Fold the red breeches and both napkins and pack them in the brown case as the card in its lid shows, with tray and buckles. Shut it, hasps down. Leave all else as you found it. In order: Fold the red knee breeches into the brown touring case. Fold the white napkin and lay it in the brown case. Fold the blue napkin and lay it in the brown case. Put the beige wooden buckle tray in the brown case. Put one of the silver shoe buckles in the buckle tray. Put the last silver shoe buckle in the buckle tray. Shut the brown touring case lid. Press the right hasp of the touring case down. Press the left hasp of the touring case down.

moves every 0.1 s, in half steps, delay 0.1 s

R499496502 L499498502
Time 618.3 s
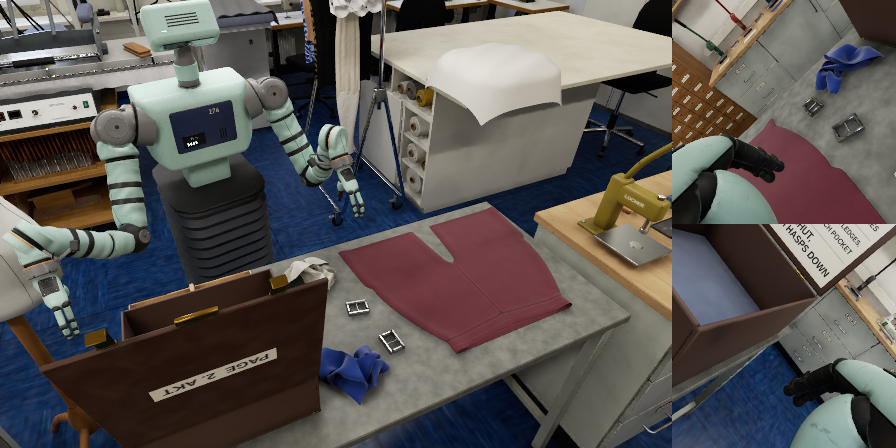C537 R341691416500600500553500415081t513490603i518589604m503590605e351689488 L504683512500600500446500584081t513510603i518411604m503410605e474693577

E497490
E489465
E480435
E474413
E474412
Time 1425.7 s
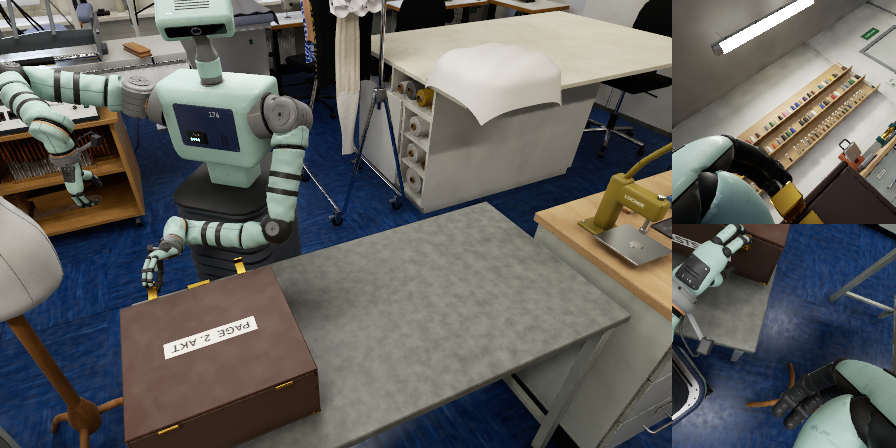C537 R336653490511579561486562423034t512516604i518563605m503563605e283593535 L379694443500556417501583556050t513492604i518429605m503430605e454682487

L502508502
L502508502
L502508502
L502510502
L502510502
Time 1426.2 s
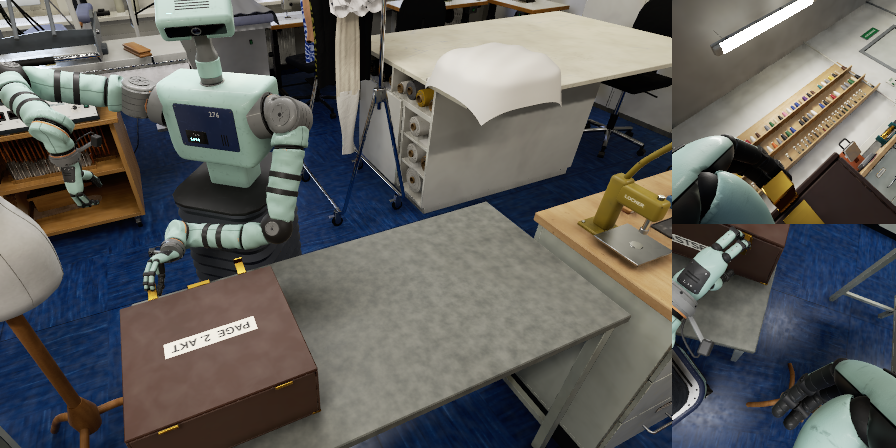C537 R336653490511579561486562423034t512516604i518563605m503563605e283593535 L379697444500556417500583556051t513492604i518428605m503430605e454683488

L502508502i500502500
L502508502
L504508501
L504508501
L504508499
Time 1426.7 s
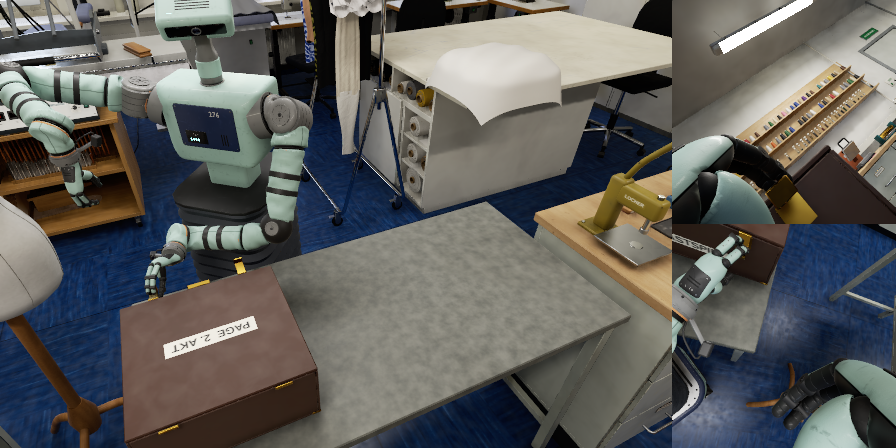C537 R336653490511579561486562423034t512516604i518563605m503563605e283593535 L379700444500556417501583556050t513492604i518430605m503429605e453683489

L504510499
L504510499m501501501e499496494
L503508496e499494494
L505506495
L505506497
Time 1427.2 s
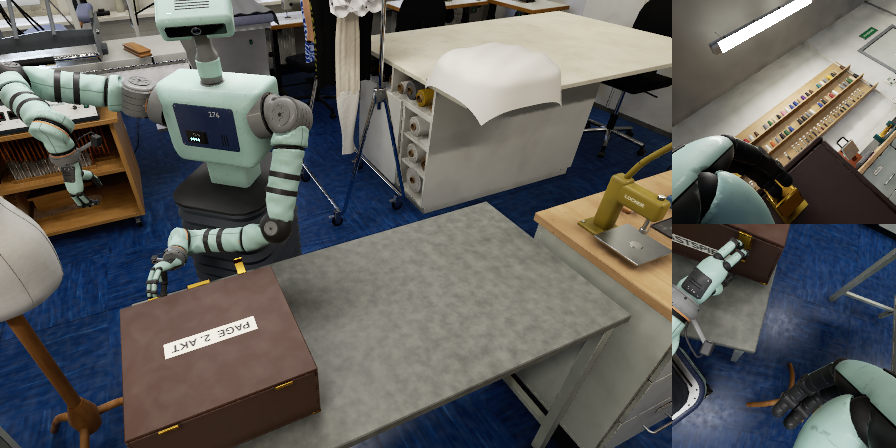C537 R336653490511579561486562423034t512516604i518563605m503563605e283593535 L379703443500556417501583556050t513492604i518430605m504429606e453683489

L505506495
L505504495
L505504493
L505504493m499500499
L505502493
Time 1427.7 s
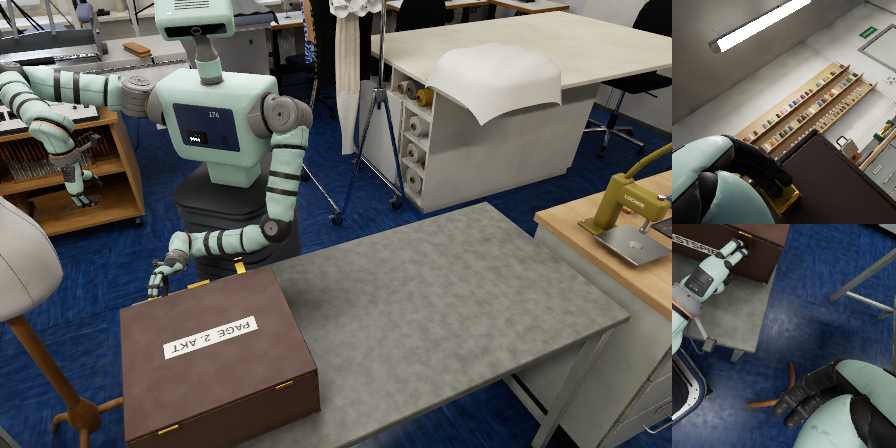C537 R336653490511579561486562423034t512516604i518563605m503563605e283593535 L380706441500556417501583556050t513492604i518430605m504430606e453683489

L505500493
L505500495
L507500497
L507500495m500498501
L505500493
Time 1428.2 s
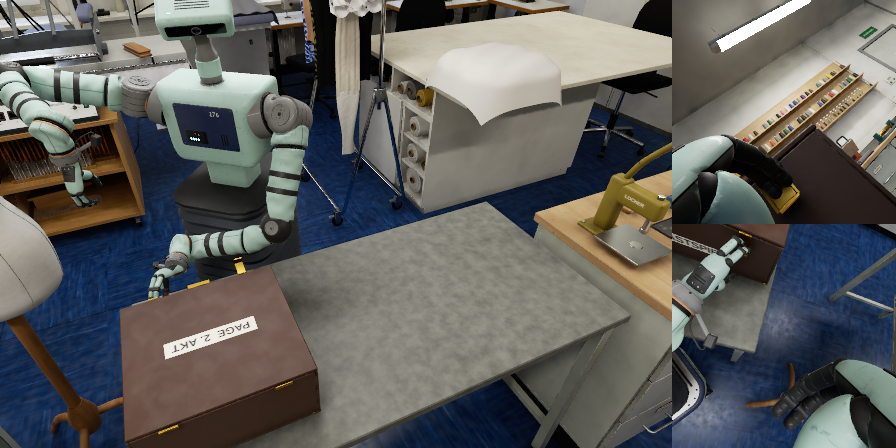C537 R336653490511579560486561422034t512516604i518563605m503563605e283593535 L381706440500555417501583555049t513492604i518430605m504431604e454682488

L507500491
hold
Lm499495502
hold
Lm499494502
L505500493m498493502
L502494500504500503500
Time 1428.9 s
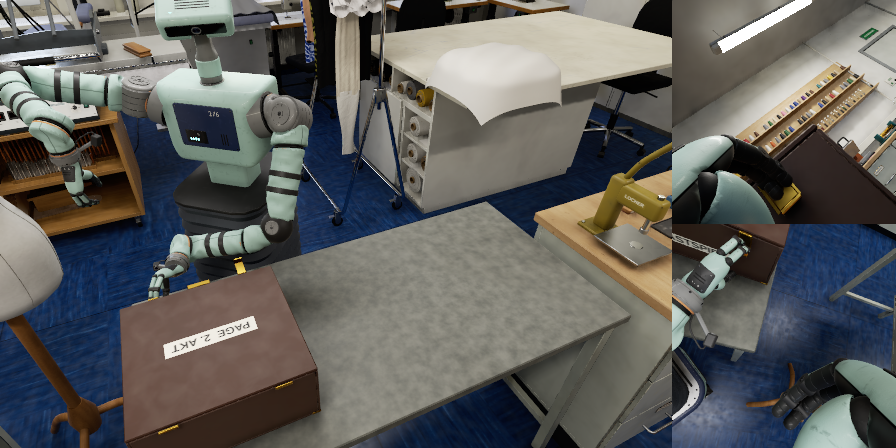C537 R336653491511579560486561422034t512516604i518563605m503563605e284593535 L381706439500555416501584555049t513492604i518430605m504432605e454682488

L498486510506500503500m498492501
L500472526504502501500m498492501
L506460539502504500500
L525454546500506500500m501502499e537502498
L546454545500508500500m501504499e558500491
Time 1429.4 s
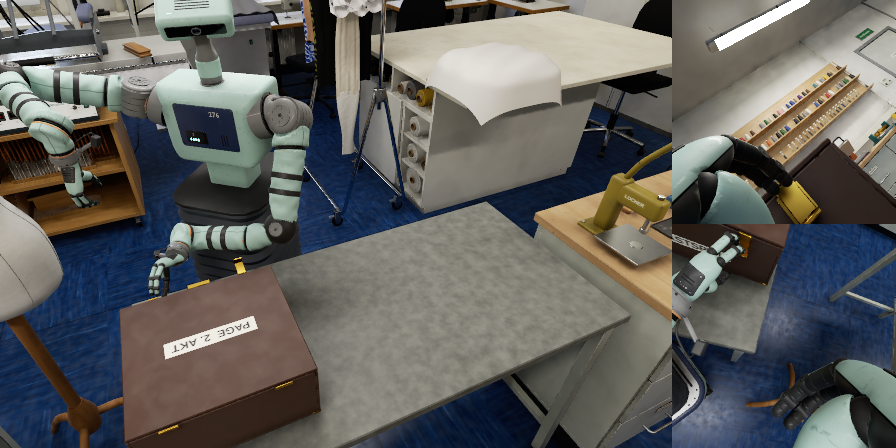C537 R336653490511579561486562423034t512516604i518563605m503563605e283593535 L381700446498558418501582558053t513492604i518430605m502424606e456683489

L563460540502512500500m501504499e574496491
L576468534502512500500e586492491
L582474533500512500500e590484494
L584480533500512500500e594478496
L584488533502514500500e595470498
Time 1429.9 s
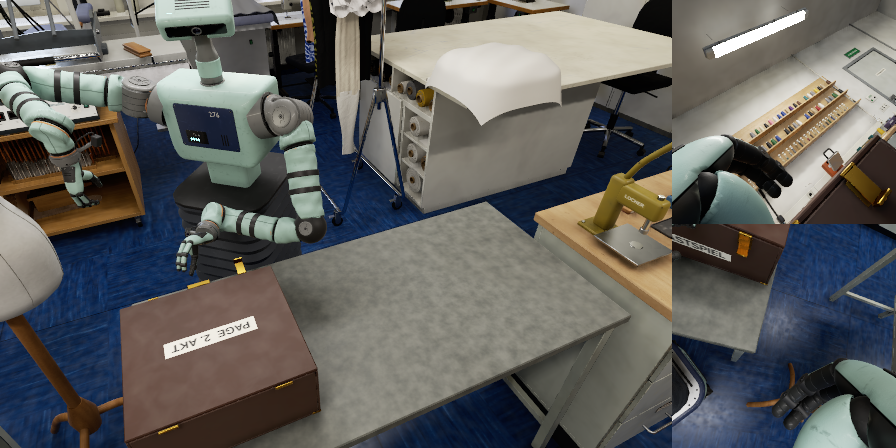C537 R336653490511579561486562423034t512516604i518563605m503563605e283593535 L400691456488559420509581558051t513492604i518430605m503429605e477681487

L584494531502514500500e595464500
L585498525502512500500e591454500
L582500519500512500500e587446501
L575502514500510498500e576444504
L567504510502508498500e562446504
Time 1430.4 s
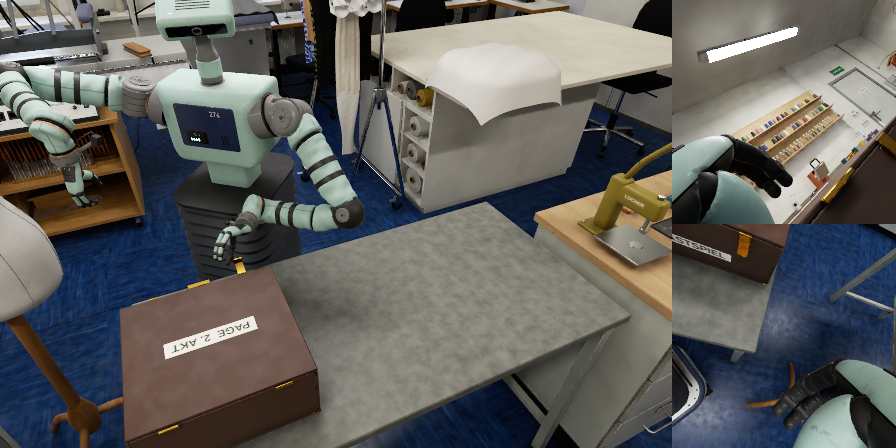C537 R336653490511579561486562423034t512516604i518563605m503563605e283593535 L422690463477560424516580558051t513492604i518430605m503429605e503670487

L550504506e546458503
L534502501500502500500
L518500501
hold
hold
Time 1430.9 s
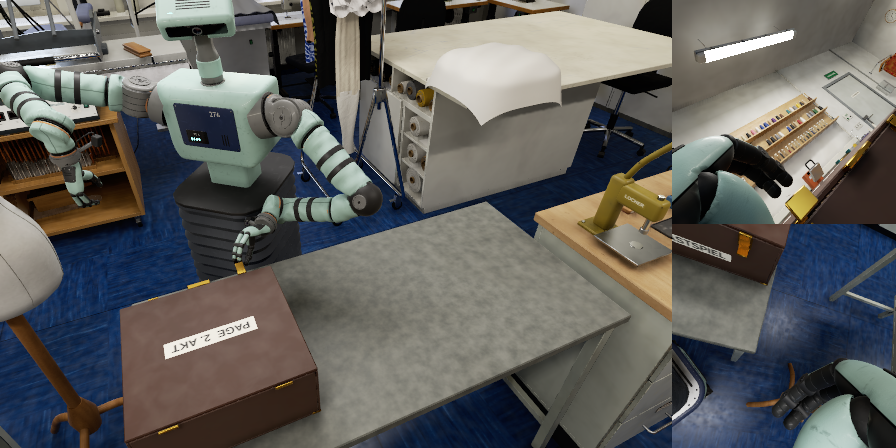C537 R336653490511579561486562423034t512516604i518563605m503563605e283593535 L432691464475561425519579558051t513492604i518430605m503429605e514659488

L500498502
hold
L499502506498500500500
L499506508
L499506508498500500500
L497506508
L497506508
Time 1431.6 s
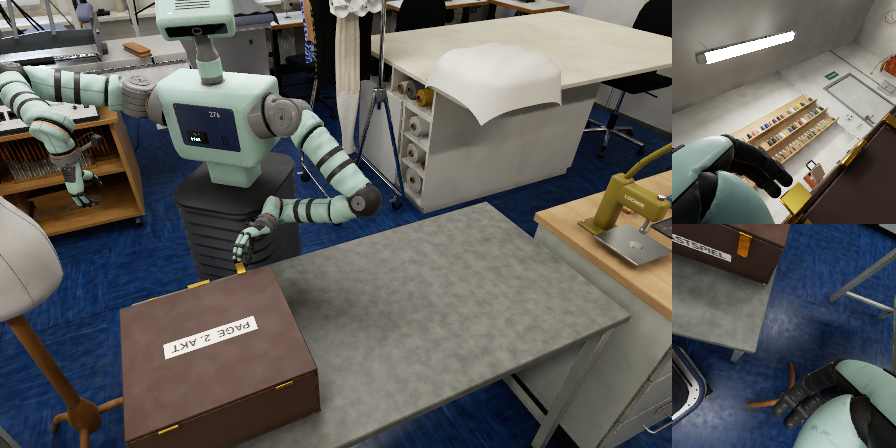C537 R336653490511579561486562423034t512516604i518563605m503563605e283593535 L432692465475560424519580558051t513492604i518430605m503429605e514661488

L499508506
L501508504
L499508504
L499510504i500501500
L499510504498500500500
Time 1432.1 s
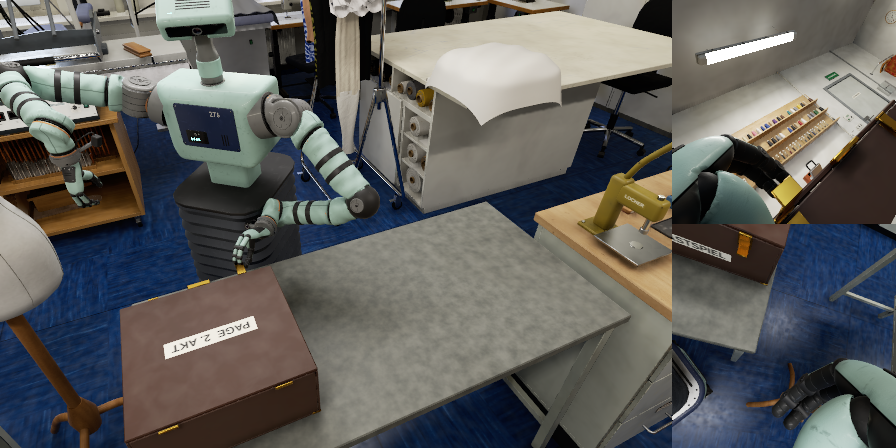C537 R336653490511579561486562423034t512516604i518563605m503563605e283593535 L431695466475560424519580557051t513492604i518428605m503429605e513663490

L499508504
L500508502
L500508502
L502508502i500501500
L502510502
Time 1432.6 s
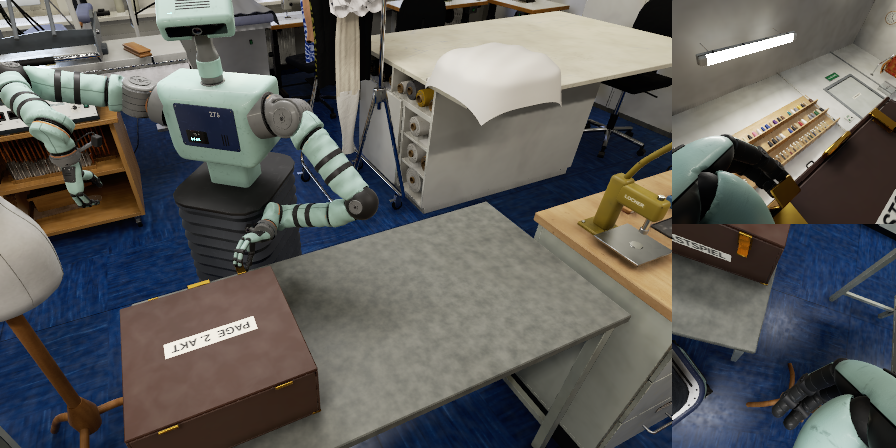C537 R336653490511579561486562423034t512516604i518563605m503563605e283593535 L431698466475560424519580557051t513492604i518429605m503429605e512665490

L502510502
L502508500e495500493
L500508500
L500508498m501501500
L502508498
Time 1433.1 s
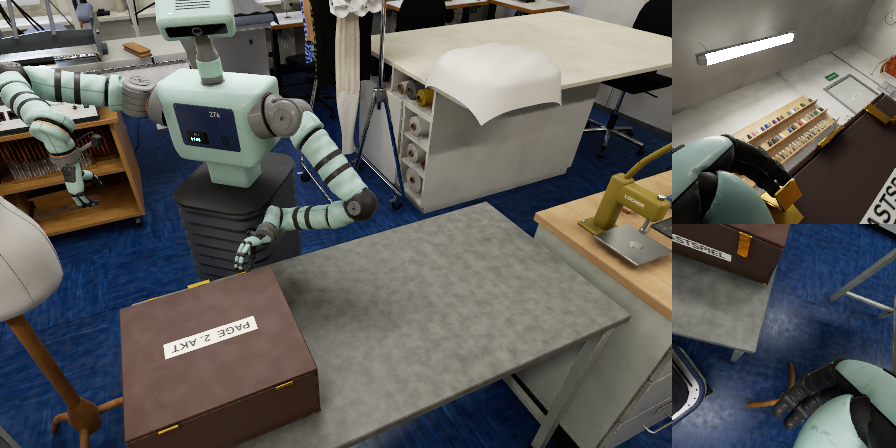C537 R336653490511579561486562423034t512516604i518563605m503563605e283593535 L431701466475560424519580557051t513492604i518430605m503428605e511665490

L503508496m501502500
L503506496m500502500
L503506496
L505506495
L505506495
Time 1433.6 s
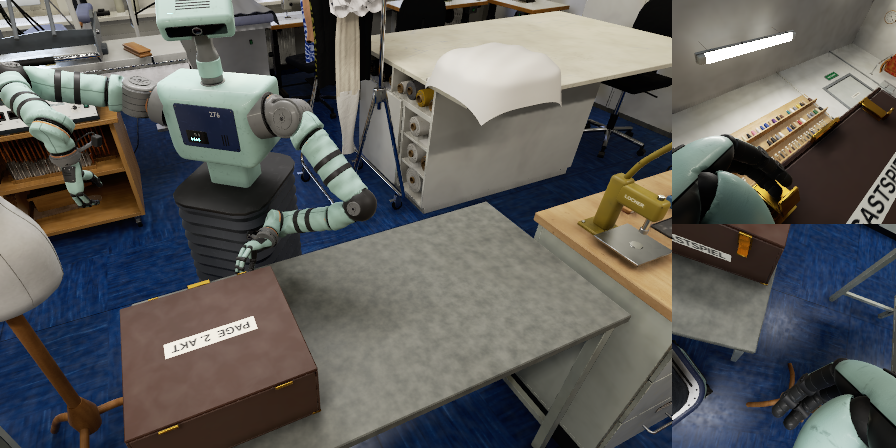C537 R336653490511579561486562423034t512516604i518563605m503563605e283593535 L431704465475560424519580557050t513492604i518430605m504430605e511666490

L503504492m499500500
L503502492
L505502493
L505502495m500499500
L503500496
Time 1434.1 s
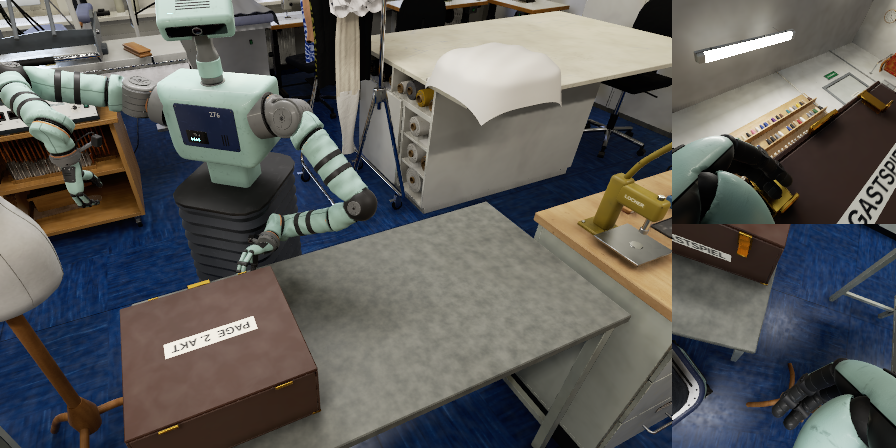C537 R336653490511579561486562423034t512516604i518563605m503563605e283593535 L433706462475560424519580557050t513492604i518430605m503430605e511665490

L503498496
L503498496
L503498494
L503498494m499498501
Lm499497501
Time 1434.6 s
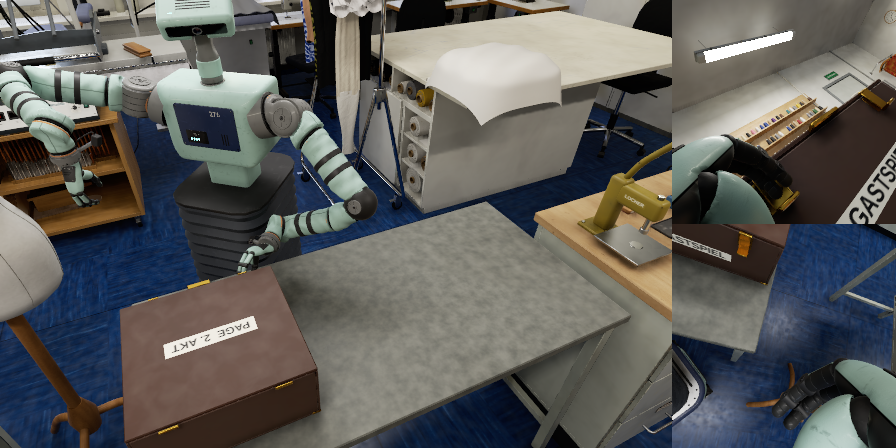C537 R336653490511579560486561422034t512516604i518563605m503563605e283593535 L433706462475560424519580557049t513492604i518430605m504432604e512664490

Lm499496501
Lm499495501
Rt500499500
Rt500494500i500505500m501505500 L502496500502500500500t500502500i500497500m498491501
Rt500498500i500502500m501502500 L501490508t500499500i500499500m498493501
Rt500495500i500505500m500505500 L501482520502500500500t500505500i500495500m498487501
Rt500491500i500509500m500509500 L501480531t500510500i500490500m498482499
Rt500486500i500514500m500514500 L511482536502504500500t500511500i500489500m500490499e511492506
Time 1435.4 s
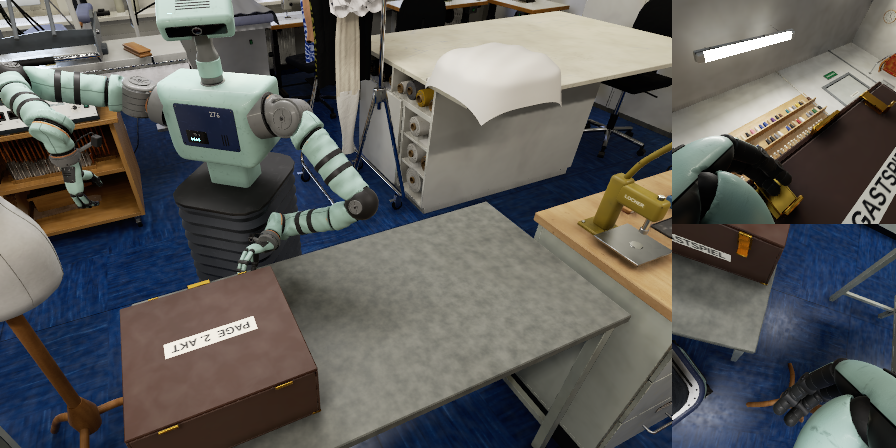C537 R336653490511579561486562423041t512513604i518566605m504566605e283593535 L433704464475560424519580557055t513493604i518428605m503424606e512664490

Rt501488500i500512500m500512500 L522484538500510500500i500493500m501498499e522476501
L534488540500514500500e530466505
L544492541500514500500e535462507
L549492538500514502500e535458509
L551494536500514502500e535456511
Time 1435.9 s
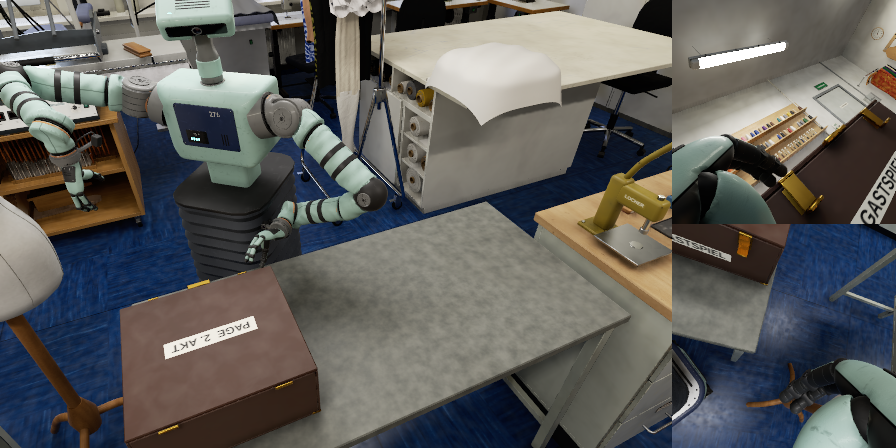C537 R336653490511579561486562423070t513499604i518581605m503581605e283593535 L440701474468561427524579556075t512504604i518417605m503416605e519658492

Rt500494500i500505500m500505500 L551494534500512500500t500506499i500495499m500495500e532456513
Rt500491499i500508499m500509500 L550492530500510498500i500494499m500494501
Ri500507499 L551492526502510498500
L551492526502510498500
L553492524502510498500
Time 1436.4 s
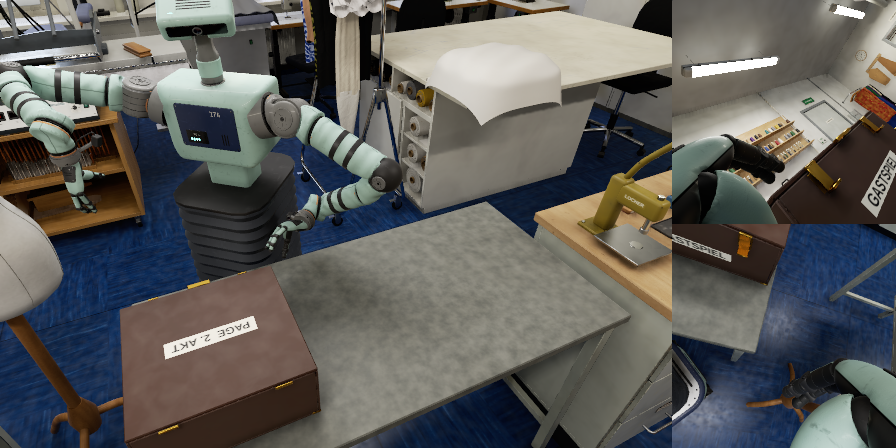C537 R337653490511579561486562423081t513490604i518588605m503588605e283593535 L454700483460562432531578554081t512510603i518411604m503411606e528645496

L554492520502508498500
L550492518502508498500
L546494515502508498500
L537494512
L525496508500502500500e516478529
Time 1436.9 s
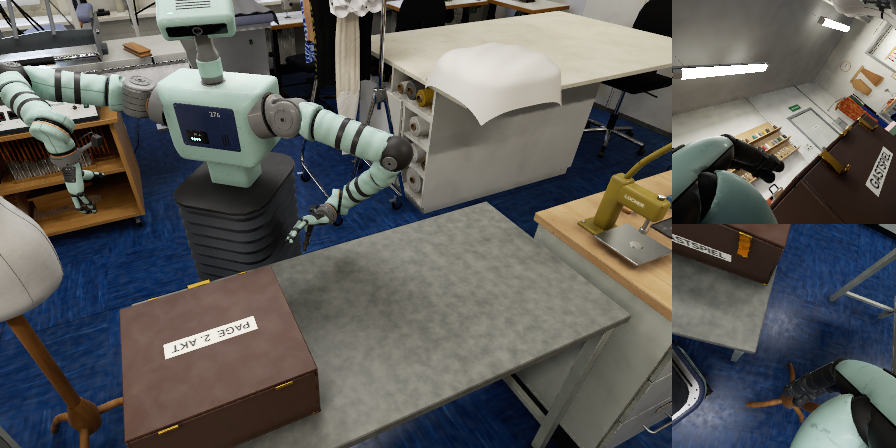C537 R337653490511579561486562423081t513489603i518588605m503590605e283593535 L468698488455564438537577553081t512510603i518411604m503410606e534631500

L516496504500502500500e517480533
hold
hold
hold
hold
hold
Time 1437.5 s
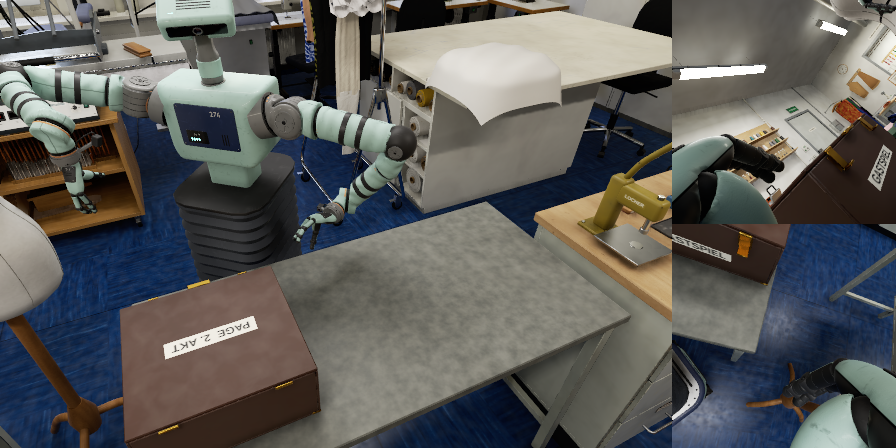C537 R337653490511579561486562423081t513489603i518588605m503590605e283593535 L472698489455565439538576553081t512510603i518411604m503410606e536628505

hold
R497498504 L497498504
hold
hold
hold
L500496502
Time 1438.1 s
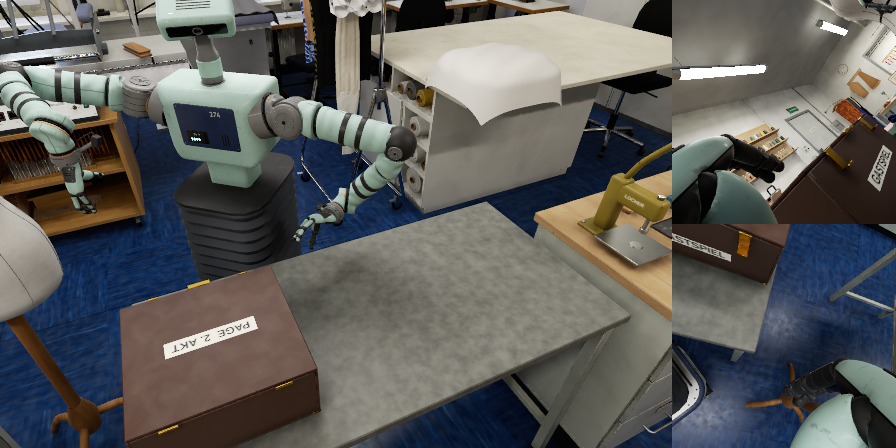C537 R336653490511579561486562423081t513489603i518588605m503590605e283593535 L472698489455564438538576552081t512510603i518411604m503410606e536628505

hold
hold
hold
hold
hold
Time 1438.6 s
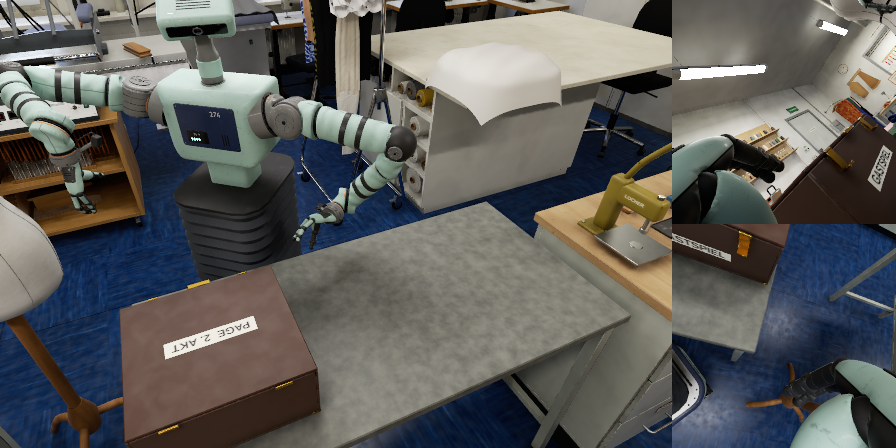C537 R336653490511579561486562423081t513489603i518588605m503590605e283593535 L472698489455565438538576552081t512510603i518411604m503410606e536628505

done
